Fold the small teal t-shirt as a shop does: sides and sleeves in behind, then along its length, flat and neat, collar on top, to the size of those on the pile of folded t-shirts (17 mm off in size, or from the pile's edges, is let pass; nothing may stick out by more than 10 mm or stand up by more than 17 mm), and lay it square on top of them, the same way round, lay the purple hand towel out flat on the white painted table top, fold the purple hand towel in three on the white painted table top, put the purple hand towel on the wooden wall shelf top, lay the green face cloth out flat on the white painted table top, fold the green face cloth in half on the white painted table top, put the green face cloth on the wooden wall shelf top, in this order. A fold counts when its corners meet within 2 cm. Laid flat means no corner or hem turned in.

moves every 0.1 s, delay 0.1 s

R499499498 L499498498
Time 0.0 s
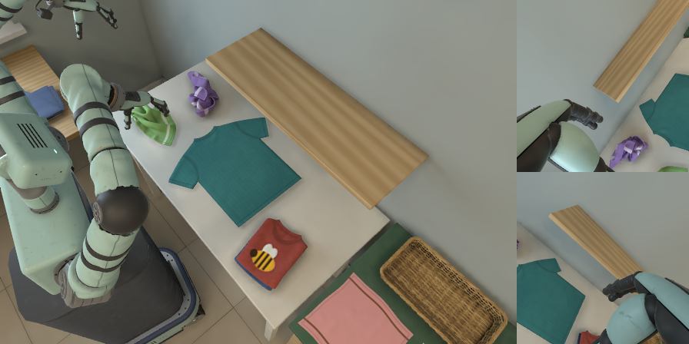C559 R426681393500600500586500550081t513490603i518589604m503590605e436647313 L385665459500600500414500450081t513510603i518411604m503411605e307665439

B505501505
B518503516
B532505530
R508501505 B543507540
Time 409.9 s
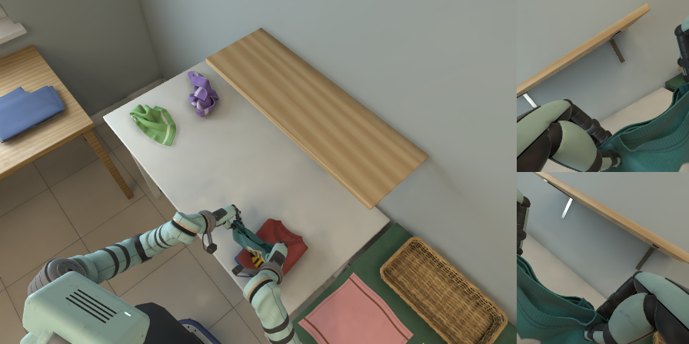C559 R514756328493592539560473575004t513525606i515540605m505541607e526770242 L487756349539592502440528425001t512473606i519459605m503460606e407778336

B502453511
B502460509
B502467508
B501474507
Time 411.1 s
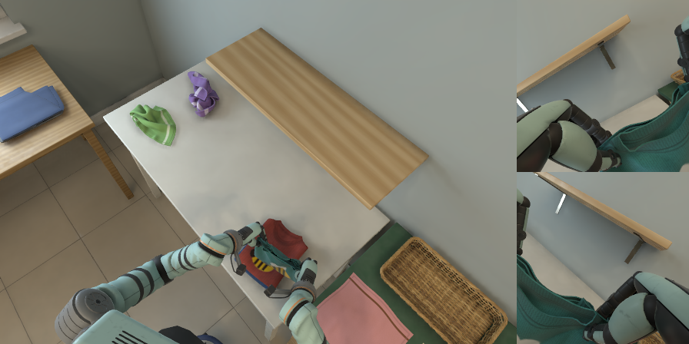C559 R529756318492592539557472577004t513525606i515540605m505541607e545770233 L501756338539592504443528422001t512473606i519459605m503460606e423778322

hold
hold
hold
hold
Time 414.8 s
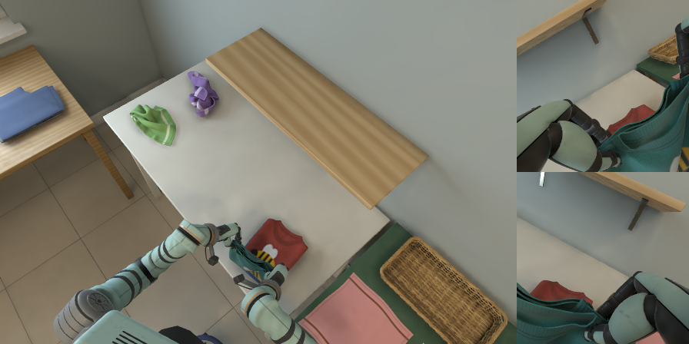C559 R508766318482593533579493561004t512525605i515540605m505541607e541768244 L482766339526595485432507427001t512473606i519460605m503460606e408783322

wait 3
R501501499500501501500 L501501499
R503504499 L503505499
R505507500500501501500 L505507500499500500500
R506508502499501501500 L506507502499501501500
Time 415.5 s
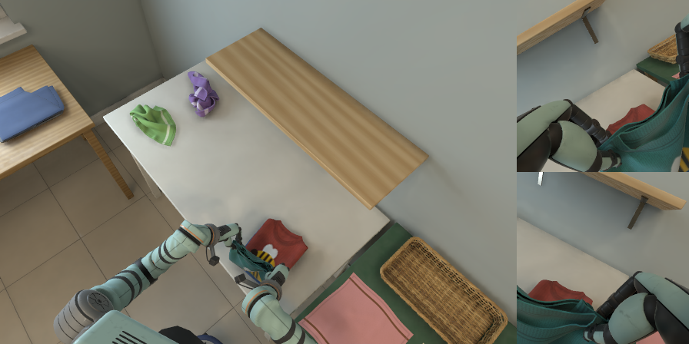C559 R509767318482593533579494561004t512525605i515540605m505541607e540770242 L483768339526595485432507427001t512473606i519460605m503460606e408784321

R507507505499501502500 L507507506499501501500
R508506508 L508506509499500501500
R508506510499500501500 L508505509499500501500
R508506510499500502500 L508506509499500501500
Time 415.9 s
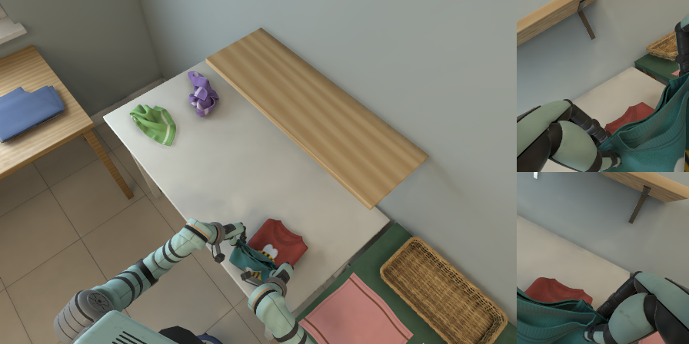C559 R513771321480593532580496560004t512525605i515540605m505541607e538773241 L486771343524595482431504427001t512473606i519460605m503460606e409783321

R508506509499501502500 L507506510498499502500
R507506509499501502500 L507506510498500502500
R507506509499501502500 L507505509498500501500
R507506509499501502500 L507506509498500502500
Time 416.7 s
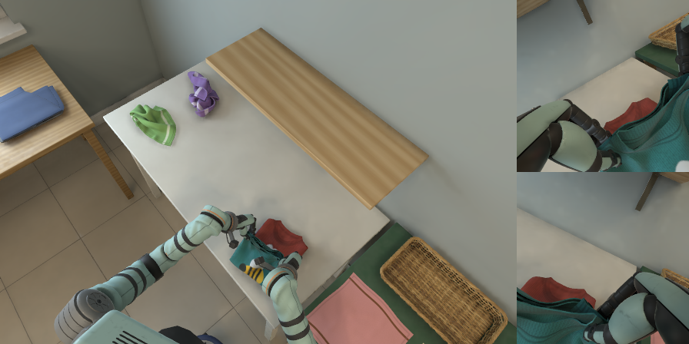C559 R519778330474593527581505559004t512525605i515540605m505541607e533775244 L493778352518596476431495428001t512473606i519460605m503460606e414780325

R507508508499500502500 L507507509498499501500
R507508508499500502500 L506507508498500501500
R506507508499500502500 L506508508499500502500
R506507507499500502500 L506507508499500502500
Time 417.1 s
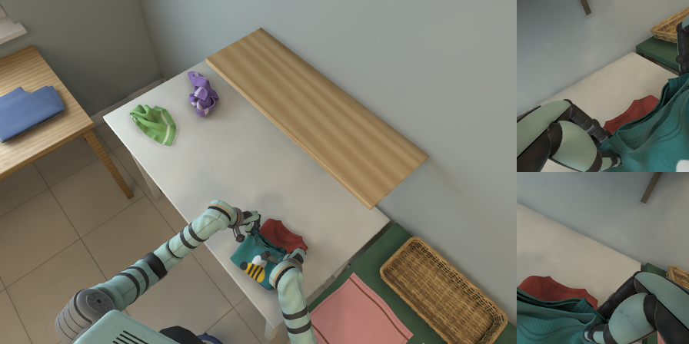C559 R522783335471592525581509558004t512525605i515540605m505541607e530776245 L496783356515595473431491428001t512473606i519460605m503460606e417778325

R504506505499500502500 L504505506499500501500
R503504503 L502503503499499501500
L501501501
R500499500
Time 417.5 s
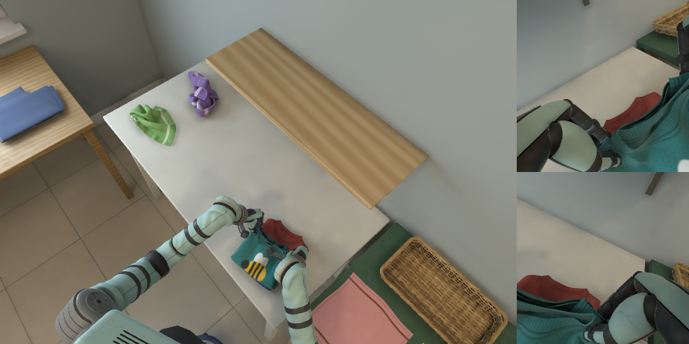C559 R524785337469592524580512558004t512525605i515540605m505541607e529776246 L498785359513595471432488428001t512473606i519460605m503460606e418777326

hold
hold
hold
R502500501499500501500 L502500501
R504502503499500502500 L504502503499500501500
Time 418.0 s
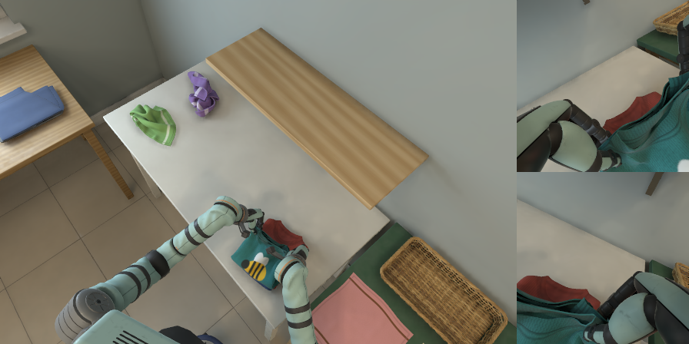C559 R524786337469592524580512558004t512525605i515540605m505541607e529776247 L498786359513595472432488427001t512473606i519460605m503460606e418777326

R506504506499500502500 L506504506498500502500
R507507508498501502500 L507506508498500502500
R508508508498501503500 L508508509497500502500
R509508508498500503500 L508509509497500502500
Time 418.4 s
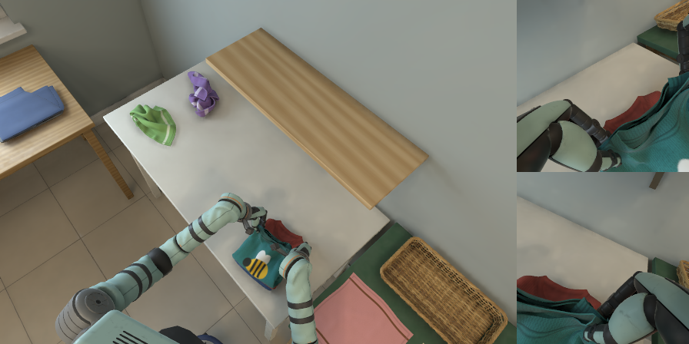C559 R527789341466591521580517557004t512524605i515540604m505541607e528775249 L501789362511594468432484428001t512473606i519460605m503460606e422774328

R508509508498500503500 L508508509498500503500
R508509509498500503500e491497510 L508509508498500503500
R508509508498500503500e489498511 L508509508498500502500
R507510508498500503500e489497511 L507509508498500502500
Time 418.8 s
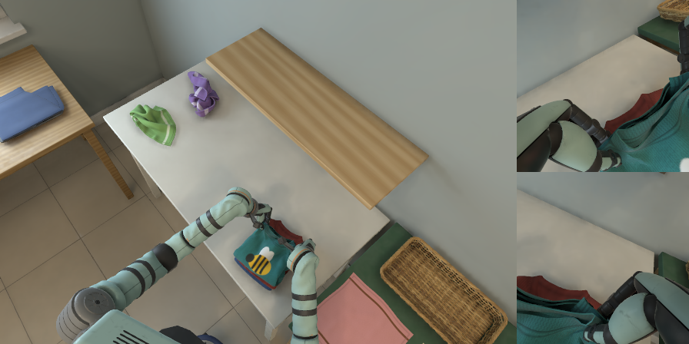C559 R531793345461590518579523557004t512524606i515540604m505541607e525773253 L505794366507593464433477429001t512473606i519460605m503460606e426770330

R507510508498500503500e490495511 L506510508497500503500
R507510507498501503500e491494511 L506510508497500503500
R506511507498501503500e492494511 L506510507498500502500
R506510506498500503500e494493511 L506510506498500502500
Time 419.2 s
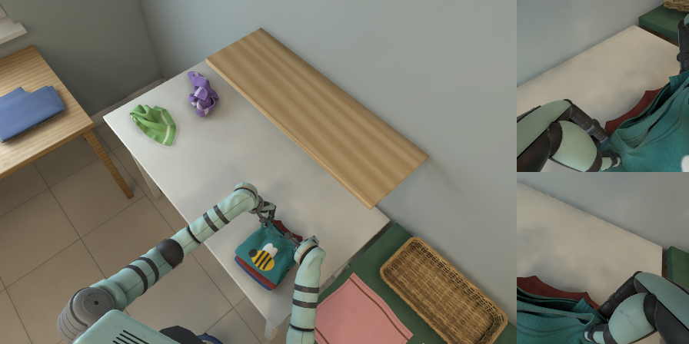C559 R534799348456589515578530556004t512524606i515540604m505541607e521771258 L508799370502591459434471431001t512473606i519460605m503460606e431765331

R504508504e495493509 L504507504498500502500
R503505503499500501500e496494507 L503504503
L501502501500500501500
hold
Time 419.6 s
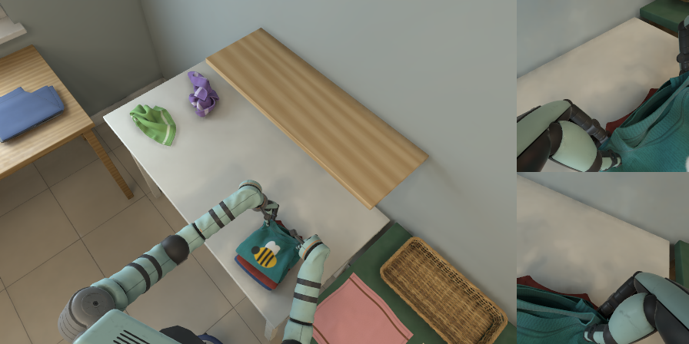C559 R536802351453587512576534555004t512524606i515540604m505541607e520769261 L510802372500590457435468432001t512473606i519460605m503460606e434761332

hold
R500499499
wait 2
R499497498 L498496497
R499495497 L498494496500499500500
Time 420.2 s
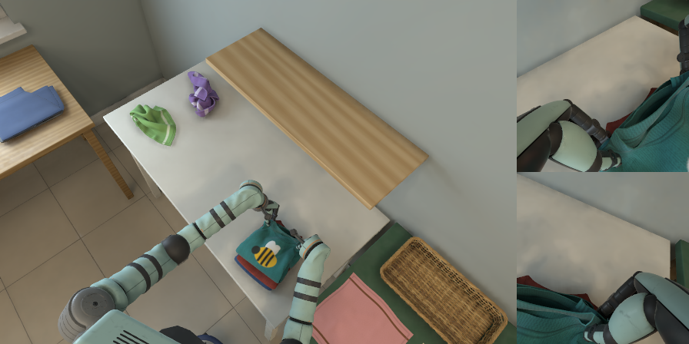C559 R536802351453587512576533555004t512524606i515540604m505541607e520769260 L510802372500590457435467432001t512473606i519460605m503460606e434762332

R498494496501499500500 L497493495
R497493495 L496493493500499500500
R496495494500499500500 L495495492500498500500
R496497494499499500500 L495497493499498501500
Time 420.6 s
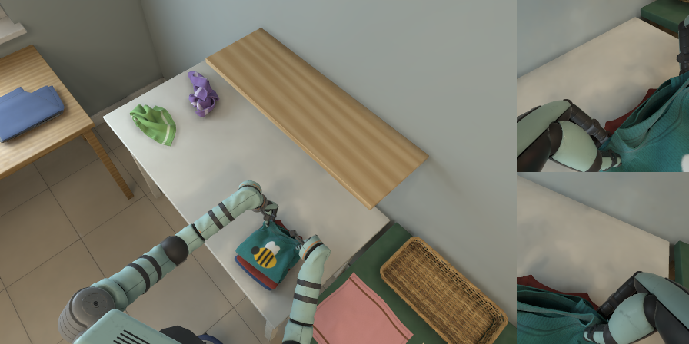C559 R535800349453587513576533556004t512524606i515540604m505541607e520771259 L508800370501590457436467430001t512473606i519460605m503460606e432765331

R496499494498499502500 L495500493498499502500
R496501494498499503500 L495502493498499502500
R496502495 L495502494498500502500
R497501496499499502500 L497501495498500501500
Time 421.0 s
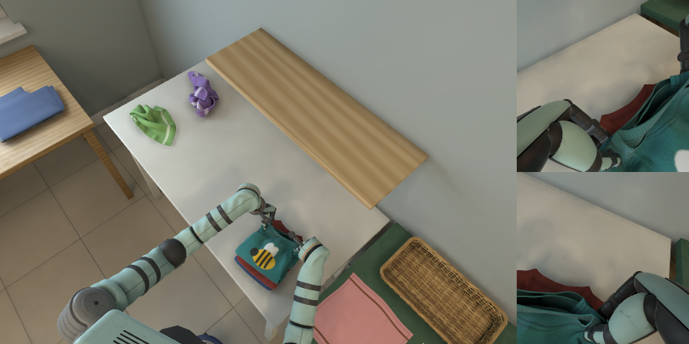C559 R533801347451586510574536556004t512524606i515540604m505541607e520772258 L506801368499589455438464430001t512473606i519460605m503460606e431766330

R498500497 L498500497
R499499498500500500500
hold
hold
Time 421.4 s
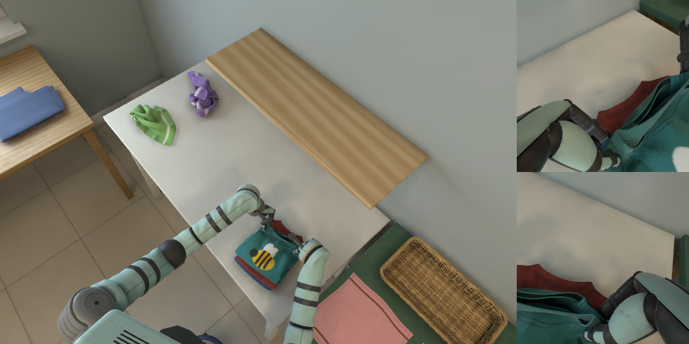C559 R533802346450586509574537557004t512524606i515540604m505541607e520772258 L506802367499589454439463430001t512473606i519460605m503460606e431766330

hold
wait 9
R498495497501500499500 L498495497501500499500
R496491495502501498500 L496490495503500498500
R494486492503501496500 L493486492504501497500
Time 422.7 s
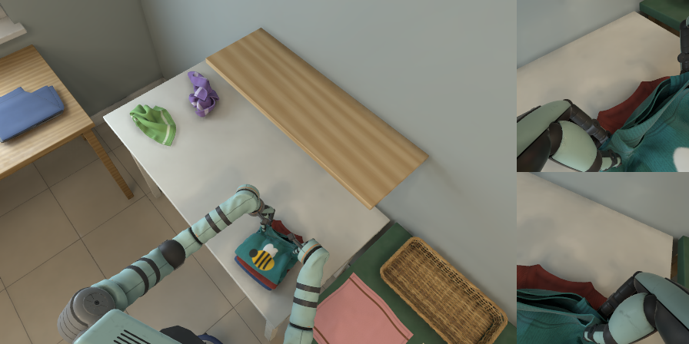C559 R532800346451587511575535557004t512524606i515540604m505541607e520773257 L505800366500590456438465429001t512473606i519460605m503460606e430768330

R492483490504500494500 L492483490505501496500
R491481489504500494500 L491481489505501495500
R491481489504501495500 L491481489505501495500
R491481489504501494500 L491482489505501495500
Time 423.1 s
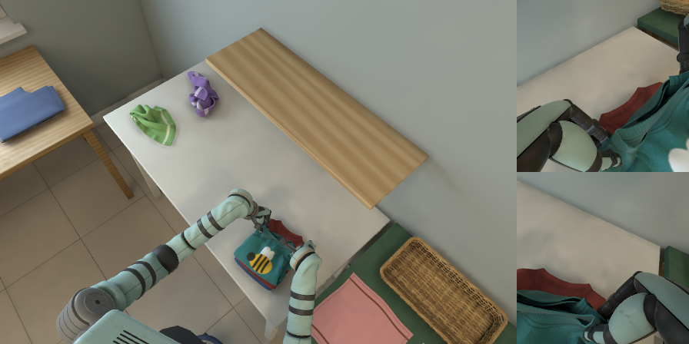C559 R529793342459590517578525558004t512524605i515540604m505541607e520777252 L502793362506593463435476428001t512473606i519460605m503460606e424773328

R491482488504501494500e506504491 L491482488505501496500
R490483488504500495500e511501490 L491482488504501496500
R490483488503500496500e511499492 L491482487504501496500
R490482487503500497500 L490482487503500497500
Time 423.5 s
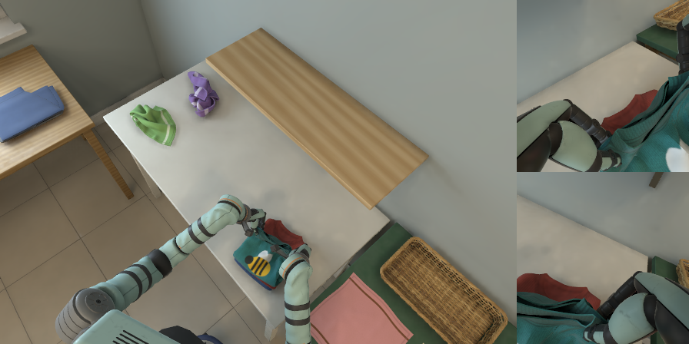C559 R525785337467592523580514558004t512524605i515540604m505541607e524778247 L498785358512595471433486427001t512473606i519460605m503460606e419777326

R490483487503500497500 L490483487503500497500
R490483487502500496500e511497496 L490484487503500497500
R490484487502500496500e513495496 L489484487503500497500
R490484487502499497500 L490484487503501497500
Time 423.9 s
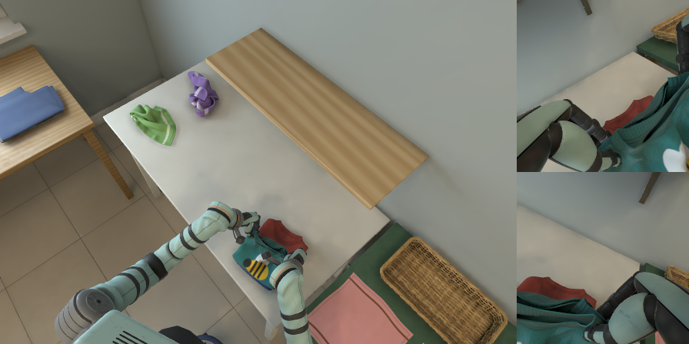C559 R521779331473592527581507558004t512524605i515540604m505541607e528778245 L494778352517595476433493426001t512473606i519459605m503460606e416780324

R490483487502499497500 L490484486503501497500
R489483487502500497500 L489484486503500498500
R489483487502500497500 L489483486502500498500
R490484486502499497500e514490499 L490483486502500498500
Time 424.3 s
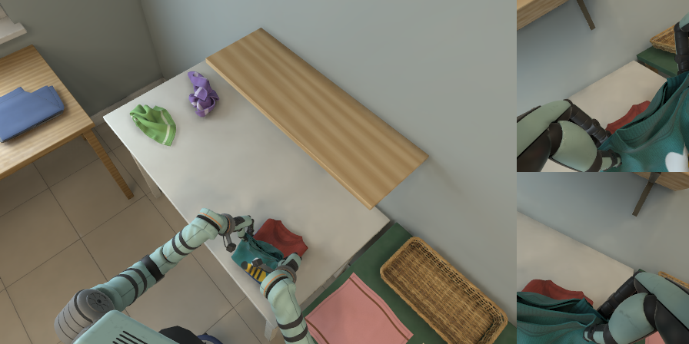C559 R516772326477593530581501559004t512525605i515540604m505541607e533775244 L489772347521596480432500426001t512473606i519459605m503460606e413781323

R490484486502499498500 L490484487502500498500
R489484486501499498500 L490485486502500498500e500501499
R489485486501499498500 L489486485502500499500e500501499
R489488486 L489488486501500499500e498500500
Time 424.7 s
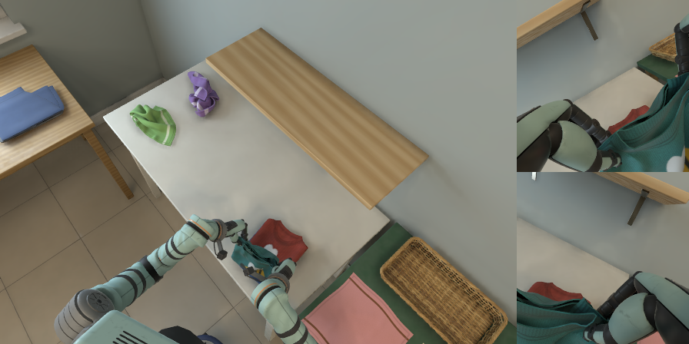C559 R512766320480593532580496560004t512525605i515540605m505541607e539770244 L485766341524596484433504426001t512473606i519459605m503460606e412782323

R489490486501499499500 L489490486e496500501
R490493488 L490493488
R492496491 L493495491
R496497495
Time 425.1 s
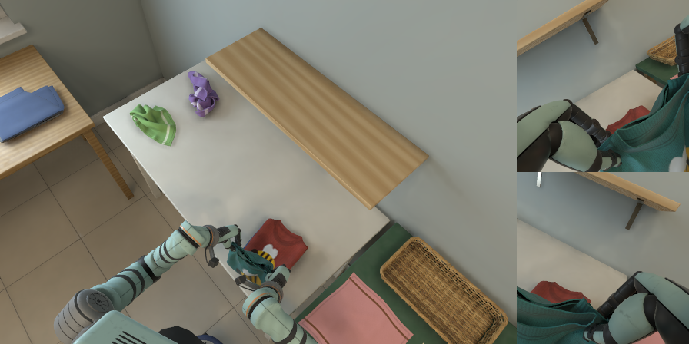C559 R508763315481592533580494560004t512525605i515540605m505541607e542767244 L481763336525596484433505426001t512473606i519459605m503460606e410781323

L499498498500501500500
hold
hold
hold
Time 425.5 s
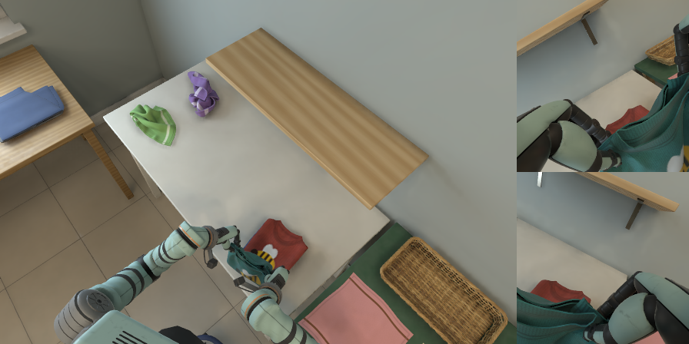C559 R508763315481592533579495561004t512525605i515540605m505541607e542766244 L481763336525596484432505427001t512473606i519459605m503460606e410781324

hold
hold
hold
hold
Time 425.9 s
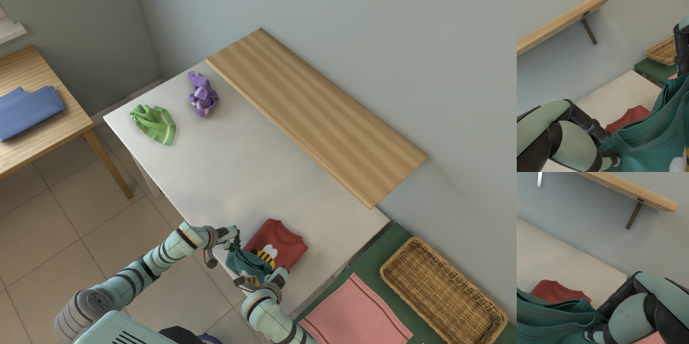C559 R508763315481592533579495561004t512525605i515540605m505541607e542766244 L481763336524596484432505427001t512473606i519459605m503460606e410781324

hold
hold
hold
hold
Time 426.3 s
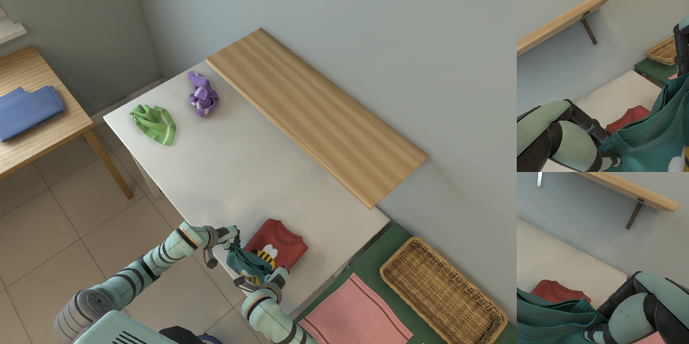C559 R508763315481592533579495561004t512525605i515540605m505541607e542766244 L481763336524596484432505427001t512473606i519459605m503460606e410781324

hold
R501501501 L500501500
R502503502499500500500 L502504502
R503506503499500501500 L503507504
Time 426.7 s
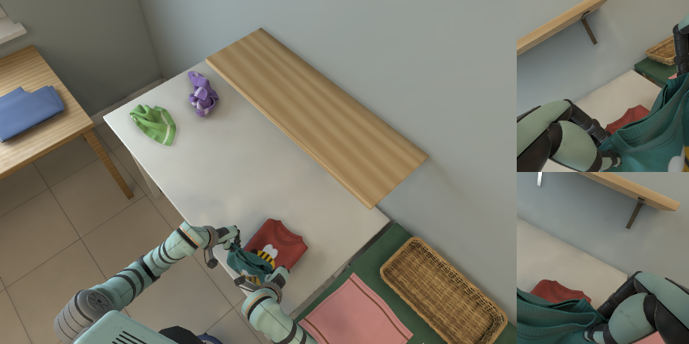C559 R508764316481593532579495561004t512525605i515540605m505541607e541767244 L481764336524596483432505427001t512473606i519459605m503460606e410782323

R505508505 L504509506499499501500
R506510506499500501500 L505510506
R506511507498500502500 L506510506498500502500
R506510507498501503500 L506509507498500502500
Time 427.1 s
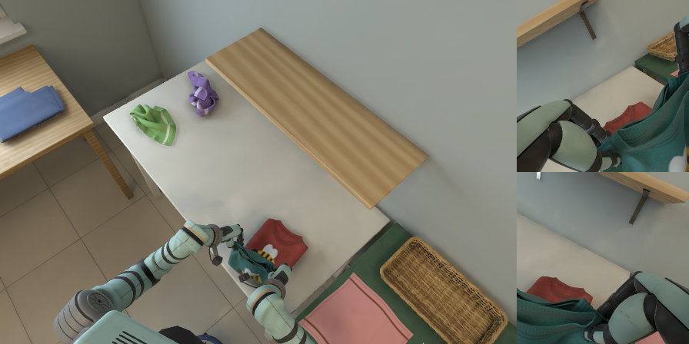C559 R511769319478593530579499561004t512525605i515540604m505541607e538772242 L484769339522596481432501426001t512473606i519459605m503460606e410783321

R506509508499501503500 L507509508498500502500
R507508508498501503500 L507508509497500503500
R508508508498501503500 L507507509497500503500
R508507509498501503500 L507507509497500502500e508498501
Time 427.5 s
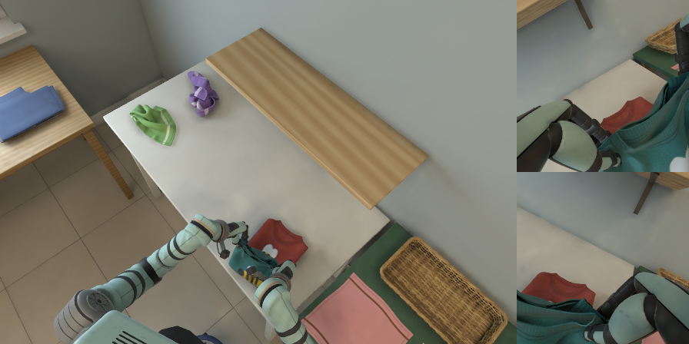C559 R514773323474593527580505559004t512525605i515540604m505541607e534775242 L487774344518596477432495427001t512473606i519459605m503460606e412782322

R508507509498500503500 L508507509497500502500e508498501
R508507509498500503500 L508507510497500503500e507495503
R507508509498501503500 L507507510498500503500
R507508509498501503500 L506508509498499503500
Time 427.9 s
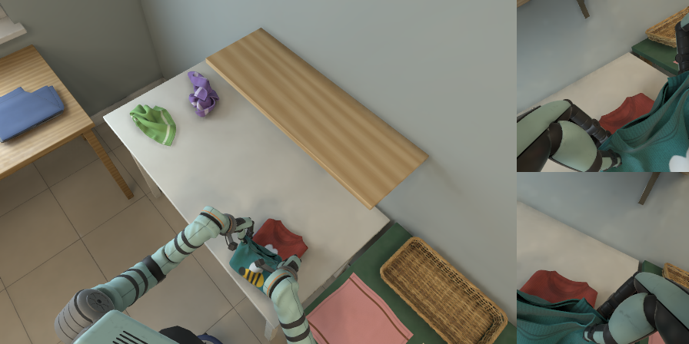C559 R518778327469592523580512559004t512524605i515540604m505541607e532776244 L491778348514595472432489427001t512473606i519460605m503460606e415780323

R507508509498500503500 L507508509497499503500
R507508509498500503500 L507508509497500502500
R507509509498500503500 L507508508497500502500
R507508508498500503500 L507508508498500502500
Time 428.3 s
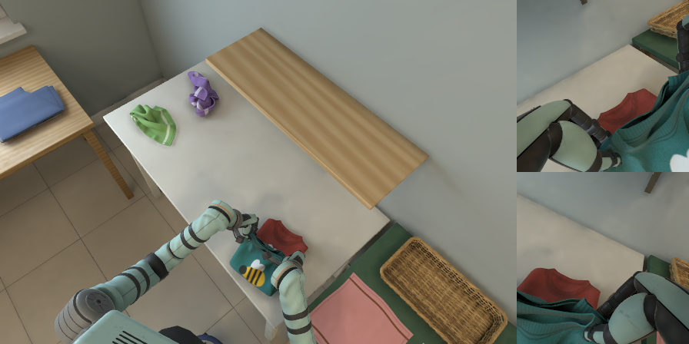C559 R521782332465591520579518558004t512524605i515540604m505541607e529776246 L494782352510594467433482428001t512473606i519460605m503460606e418778325

R506507507498501503500 L506507508498500502500
R504506505499501502500 L504506506498500502500
R503504504500500501500 L503503504
R502501501500500501500 L501501501500500501500
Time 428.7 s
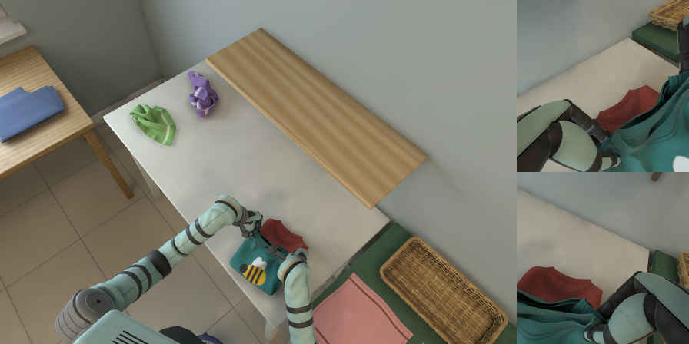C559 R523785335461591518579522557004t512524605i515540604m505541607e528776247 L496785356507593465434478428001t512473606i519460605m503460606e420776326

hold
hold
L499498499
hold
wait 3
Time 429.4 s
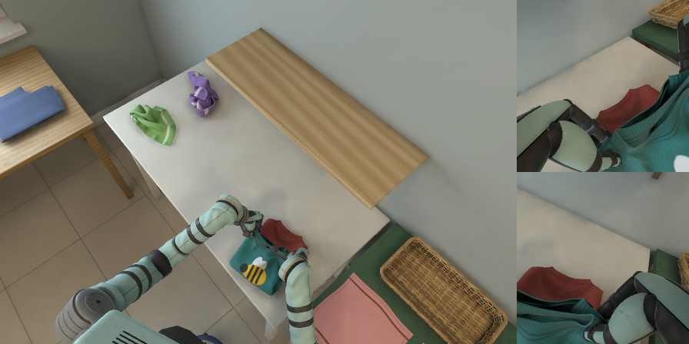C559 R523786335461590518579523557004t512524605i515540604m505541607e528776247 L496786356507593465434478428001t512473606i519460605m503460606e420776326

R501500502 L501500501499500500500
R503503504499500501500 L503503504499500501500
R505505507498500502500 L506505507498500502500
R506507509498500503500 L507507509498500502500
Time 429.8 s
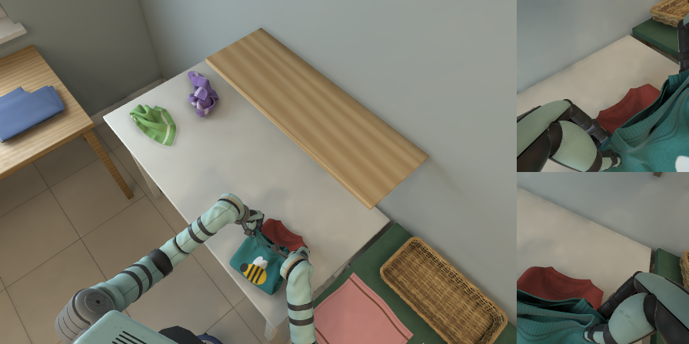C559 R525787337459590516578525557004t512524605i515540604m505541607e527775249 L498787358505593463434475429001t512473606i519460605m503460606e422775327

R507508510498500503500 L507508510498500502500
R508509510498500503500 L508508510498500502500
R507509509499500502500 L508509509497500502500
R507510508499500502500 L507510509497500502500
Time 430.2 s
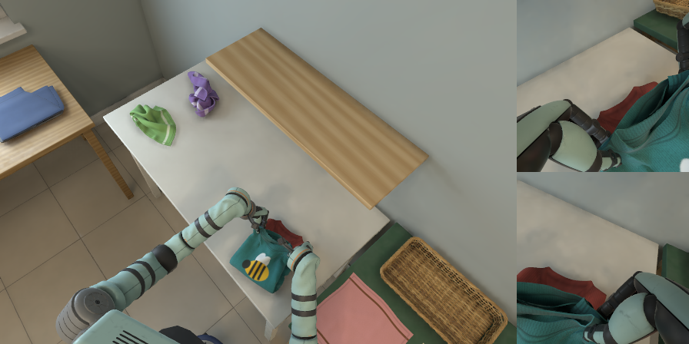C559 R528792341455588513577530556004t512524605i515540604m505541607e525774252 L501792362502591458435469430001t512473606i519460605m503460606e425771329

R508510508498501503500 L506510509498500503500
R507510509498501503500 L507510508498500503500
R506511509499501502500 L507511508498500502500
R506511508499501502500 L506511508498500502500
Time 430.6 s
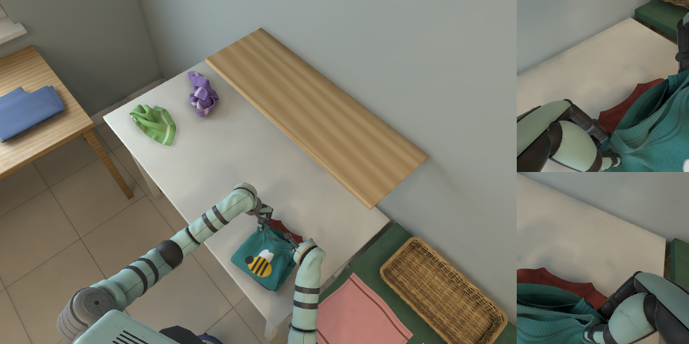C559 R531797346451587511576536554004t512524606i515540604m505541607e523771256 L504798367498589454436464432001t512473606i519460605m503460606e430766331

R506511507498501502500 L506511507498500502500
R506511506498501502500 L505510506499500501500
R504508504499501502500 L504508505499500501500
R502505502 L503505503
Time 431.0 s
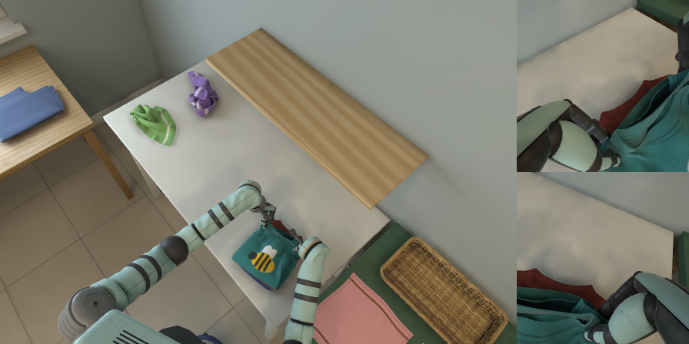C559 R533803349448585509575540553004t512524606i515540604m505541607e520769260 L507803370495587452437460433001t512473606i519460605m503460606e434761332

R501502500
L499499499
R500499499
hold
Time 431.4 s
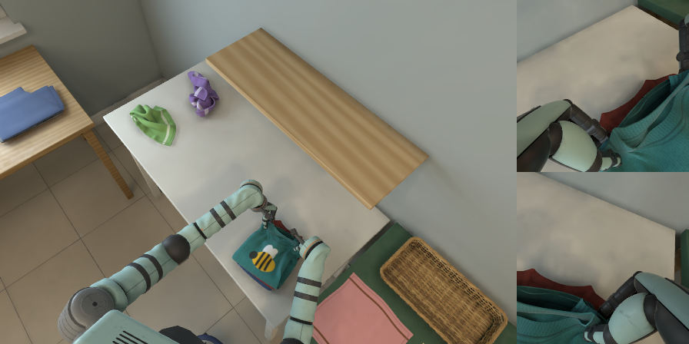C559 R534803349448585509575540552004t512524606i515540604m505541607e520768261 L507803370495587452437460433001t512473606i519460605m503460606e435761332

hold
R500500500500501501500 L500500500500500501500
R500501500 L501501501
R501503500 L501503502
R502505501499501500500 L501504503500501500500
